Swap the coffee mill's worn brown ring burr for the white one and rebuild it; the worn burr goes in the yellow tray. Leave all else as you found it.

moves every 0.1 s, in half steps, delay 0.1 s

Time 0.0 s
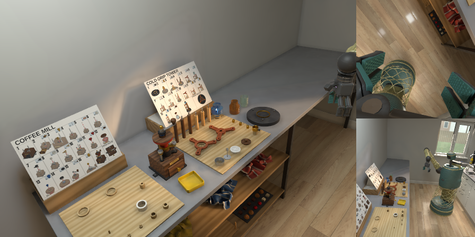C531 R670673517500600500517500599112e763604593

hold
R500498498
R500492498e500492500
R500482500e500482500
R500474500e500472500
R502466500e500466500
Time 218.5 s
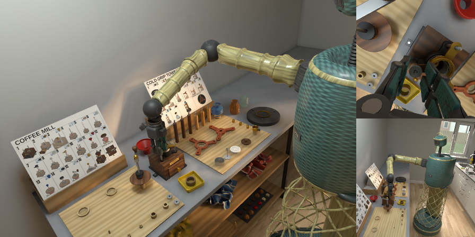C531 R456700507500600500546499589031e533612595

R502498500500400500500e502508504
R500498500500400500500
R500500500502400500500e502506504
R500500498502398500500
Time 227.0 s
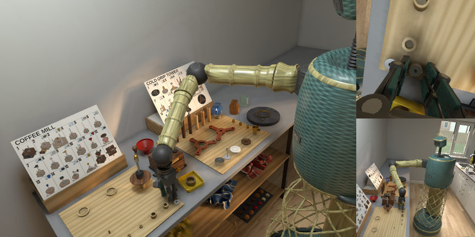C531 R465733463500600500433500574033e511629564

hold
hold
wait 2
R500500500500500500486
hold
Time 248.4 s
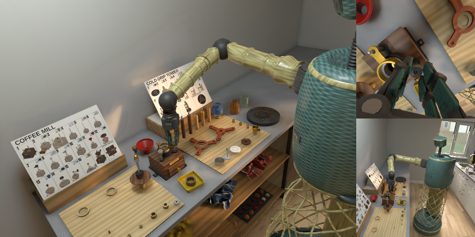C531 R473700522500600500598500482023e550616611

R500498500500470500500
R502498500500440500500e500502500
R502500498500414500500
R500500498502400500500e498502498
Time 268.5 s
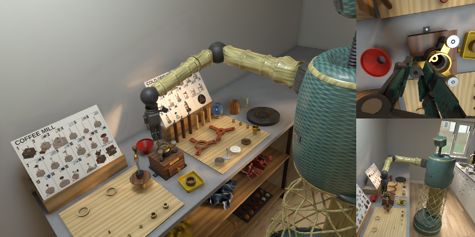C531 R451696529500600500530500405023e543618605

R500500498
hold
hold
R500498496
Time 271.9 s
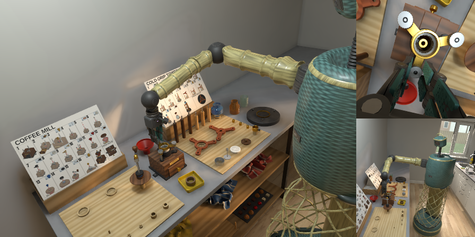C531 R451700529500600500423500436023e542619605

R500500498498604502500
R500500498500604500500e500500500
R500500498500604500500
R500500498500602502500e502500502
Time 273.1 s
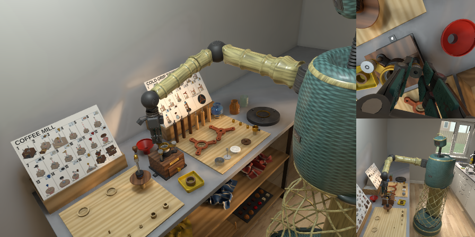C531 R451700529500600500507500600023e542617604

R500500498500604502500e502500502
R500500498500604500500
R500500498498604500500e500498500
R500500498500604502500
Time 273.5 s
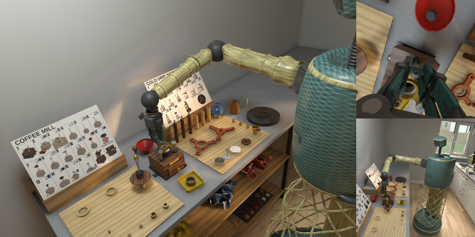C531 R451700529500600500574500567023e542616604

R500500498500604502500e502500502
R500500498498604502500
R500500498498604502500e502500502
R500500498500584502500
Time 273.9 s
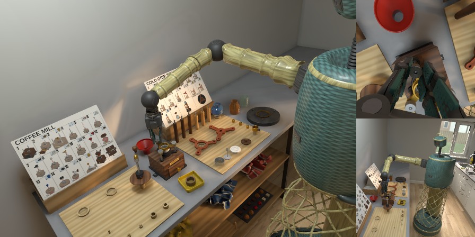C531 R451700529500600500600500496023e542615604

R500500498500544500500
hold
hold
R500500498500488500510
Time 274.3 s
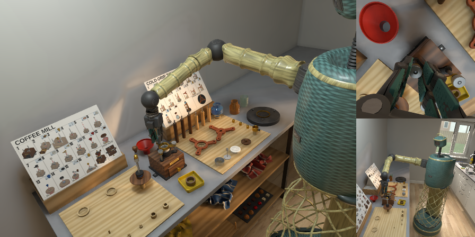C531 R451700529500600500594500467023e542614604

R500500498500472500508
R500500498500442500500e502510504
R500500500500414500500
R500500500500400500500e502502502
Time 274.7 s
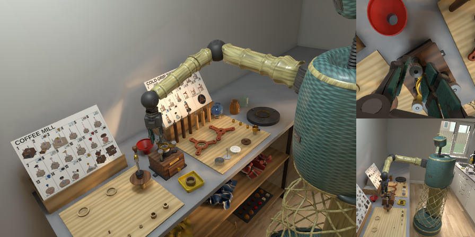C531 R451700529500600500600500498033e541615604

R500498500500398500500e502502502
R502498498500398500500e502508504
R502498500500398500500
R502500500502398500500e500502500
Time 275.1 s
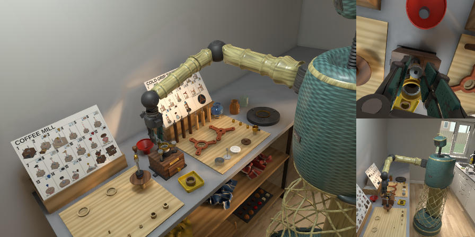C531 R451700529500600500574500567031e542616604

R500500498502398500500
R500500498500398500500e500504500
R500498498500398500500e500510502
R502498500502398500500
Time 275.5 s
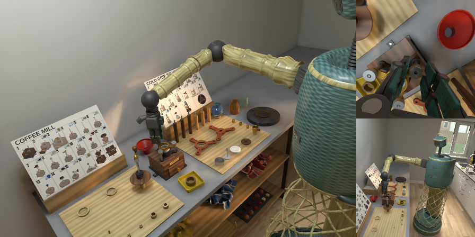C531 R451700529500600500507500600031e542616604

R500498500502398500500e500500500
R500500498500398498500
R500500498500398498500e500506500
R500498498500398500500
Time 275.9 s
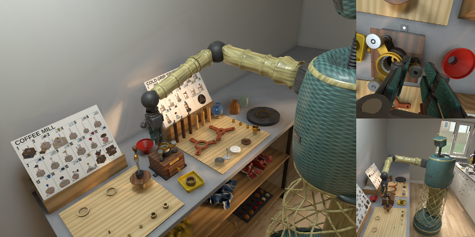C531 R451700529500600500436501577031e542617604

R502500500500398500500e502508504
R500498498500398500500
R502500500502398500500e500502500
R502500498502400500500e500506500
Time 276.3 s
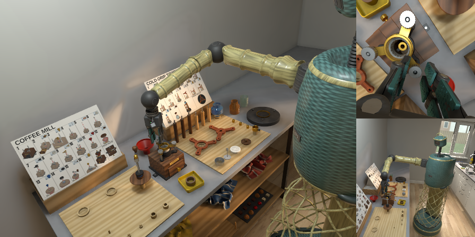C531 R451700529500600500401500511031e542618605

R500498498500400500500
R500498500500398500500e500500500
R502498500500398500500e502504502
R500498498500398500500e500506500
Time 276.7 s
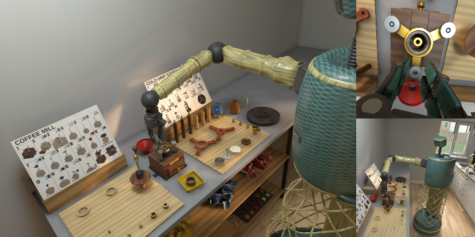C531 R451700529500600500420500440031e542618605

R500498498500398500500
R500500498500398500500e500506502
R502498500502400500500
R502500500502398500500e500502500
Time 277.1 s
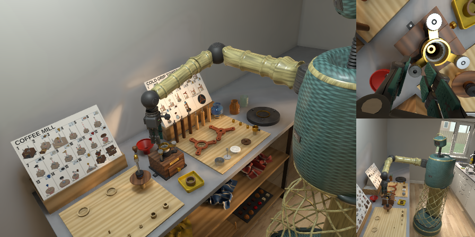C531 R451700529500600500484500401031e542619605

R500500498500416500500
R500498498500458500500
hold
hold
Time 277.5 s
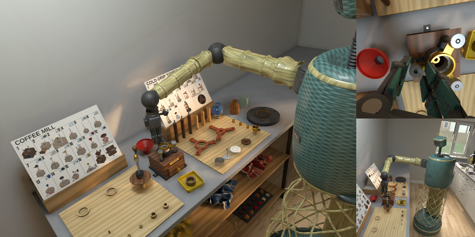C531 R451700529500600500530500405031e542619605

R500500498500500500500
hold
hold
hold
hold
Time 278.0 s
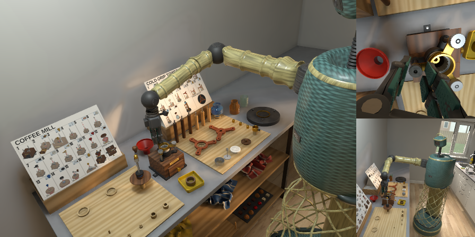C531 R451700529500600500531500405031e542619605

R502498500
hold
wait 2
R500498500500500500489
R500498500500506500500
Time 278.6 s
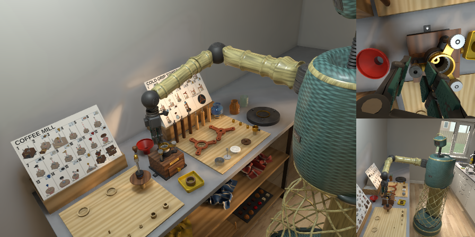C531 R452700529500600500530500405031e542619605

R502500500500542500500e500502500
R502500500500582500500e500502500
R502500500500602500500
R502500500500604500500e500498500
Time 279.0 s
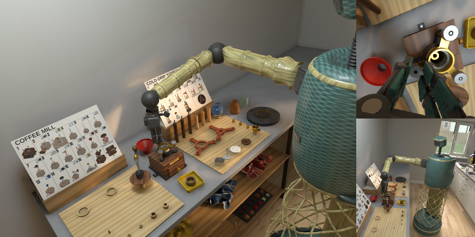C531 R451700529500600500501500400023e542619605

R500500500500604500500
R500500500500604500500e500500500
R502500500500604500500
R502500500500604500500e502498502
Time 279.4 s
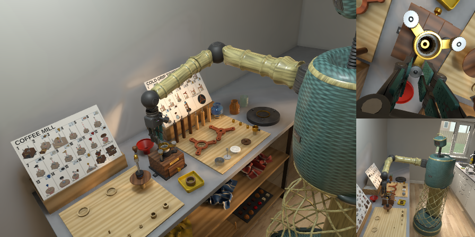C531 R451700529500600500430500428023e542618605

R502500500500604500500e500500500
R502500500500604500500e500500500
R502500500500604502500e500500500
R502500500500604500500
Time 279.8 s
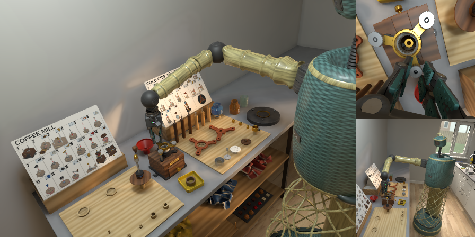C531 R451700529500600500400500498023e542618605

R500500500500604500500e500500500
R500500500500604500500
R500500500500604500500e500498500
R502500500500604500500
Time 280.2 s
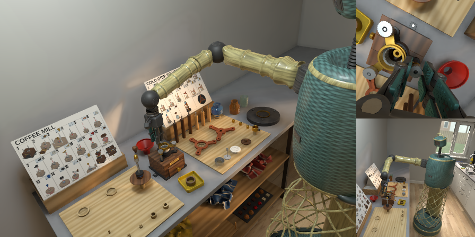C531 R451700529500600500427500569023e542618605

R502500500500604500500e500500500
R502500500500604500500
R500500500500604500500e500500500
R500500500500604500500
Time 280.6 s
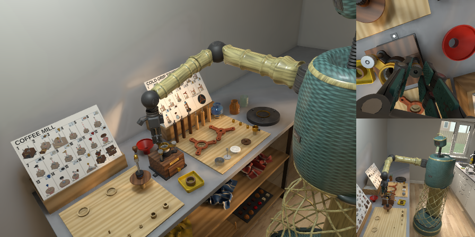C531 R451700529500600500496500600023e542617605

R500500500500604500500e500498500
R502500500500604500500
R502500500500604500500e500498500
R502500500500606500500
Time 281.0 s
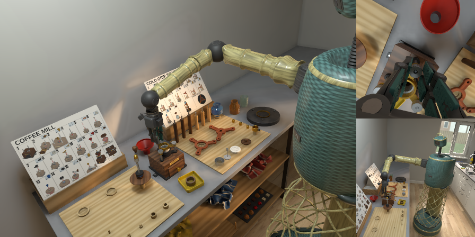C531 R451700529500600500567500574023e542616604

R502500500500604502500e500498500
R502500500500604502500
R500500500500604500500e500494498
R500500500500586500500
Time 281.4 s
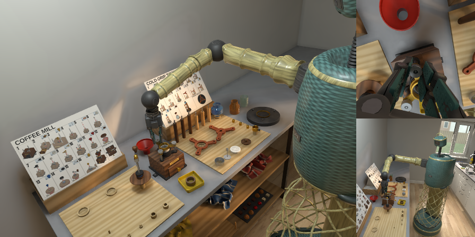C531 R452700529500600500600500506023e542615604

R502500500500544500500
R502500500500512500500
hold
hold
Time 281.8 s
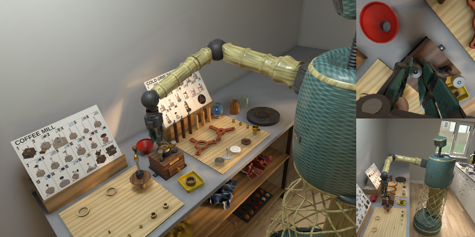C531 R451700529500600500594500467023e542614604

R500500500500488500510
R502500500500470500508e500508502
R502500500500440500500
R500500498500414500500e500504500
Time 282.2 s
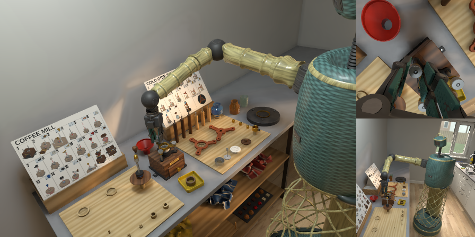C531 R452700529500600500597500477032e542615604

R500498498502402500500e500504500
R500498498502398500500
R500498500500398500500e500506502
R500500500500398500500
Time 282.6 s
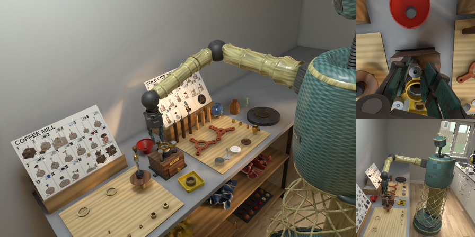C531 R452700529500600500590500544031e542615604

R500500500500398500500e500504500
R500498498500398500500e500506500
R502498498502398500500
R502498498502400500500e500502500
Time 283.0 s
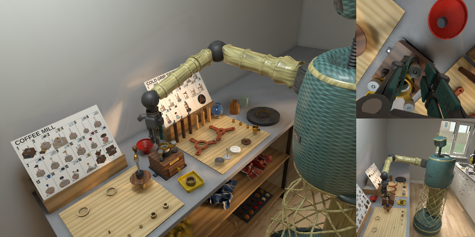C531 R451700529500600499534500594031e542617605

R502500498500398500500
R500500498500398498500e500510502
R500498498500398500500
R500502500502398500500e500502500
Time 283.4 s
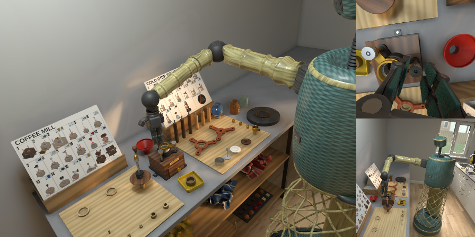C531 R452700529500600500460500592031e542617605

R500500500502398500500
R500498498500398500500e500504500
R500496498500400500500e502510504
R502500500500400500500
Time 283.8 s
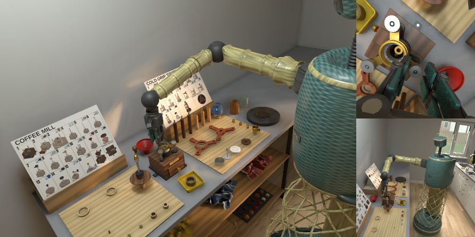C531 R451700529500600500408500539031e542617605

R500500500500398500500e500502500
R502500498502398500500
R502498498502398500500e498504498
R500498498500398500500
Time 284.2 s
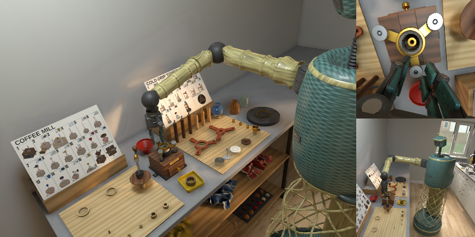C531 R452700529500600500406500465031e542618605

R500500500500398500500e500504500
R500500500500398500500e500504500
R502500498502398500500e500504500
R502498498502400500500e500502500
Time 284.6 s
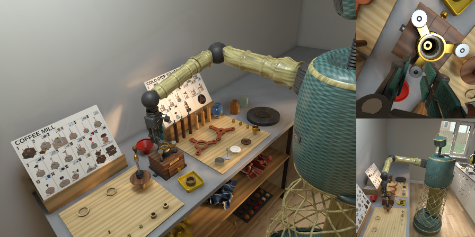C531 R451700529500600500457500410031e542619605

R502498498500400498500
R500498500500416498500e500502500
R500500500500456500500
hold
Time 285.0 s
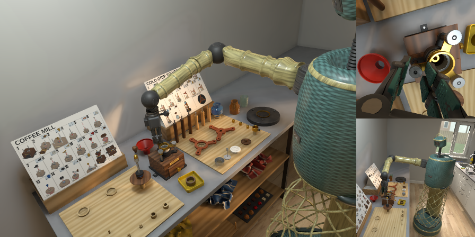C531 R452700529500600500526500403031e542619605

hold
R500498498500502500489
hold
hold
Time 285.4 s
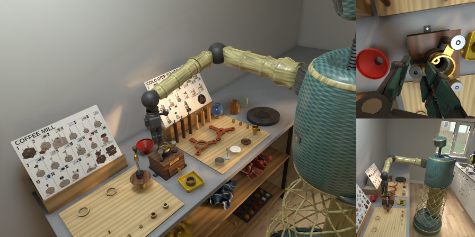C531 R452700529500600500531500405030e542619605

hold
R500500500500504500500
R500500500500538500500
R500500500500578500500e502498502
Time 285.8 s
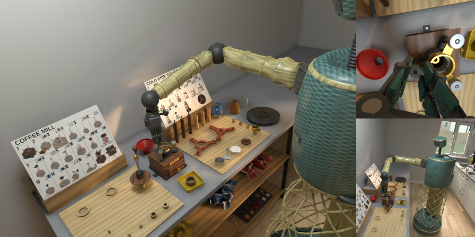C531 R452700529500600499526499404023e542619605

R500500500500600500500
R500500500500604500500e500500500
R500500500500604502500
R500500500500604502500e500498500
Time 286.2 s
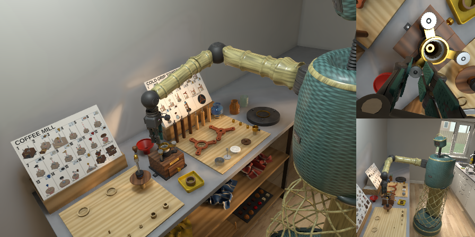C531 R452700529500600499455500411023e542619605

R500500500500604500500
R500500500500604500500e500500500
R500500500500604500500
R500500500500604500500e500500500
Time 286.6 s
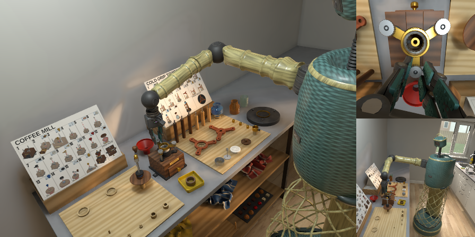C531 R451700529500600500405500467023e542618605

R500500500500604500500
R500500500500604500500e500498500
R502500500500604500500
R502500500500604500500e500498500
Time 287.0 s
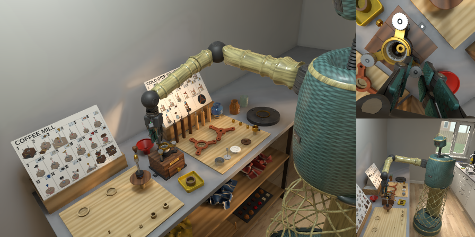C531 R451700529500600499410500543023e542617605

R502498500500604500500
R502498500500604500500e500498500
R502498500500604500500
R502498500500604500500e498494496
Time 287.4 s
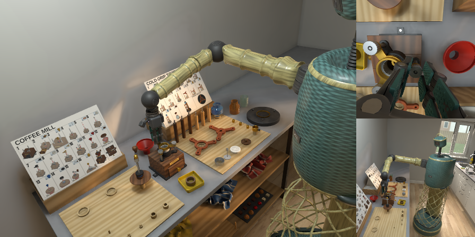C531 R451700529500600500466500594023e542617605

R502498500500604500500
R502498500500604500500e500498500
R502498498500604500500
R502498498500604500500e500498500
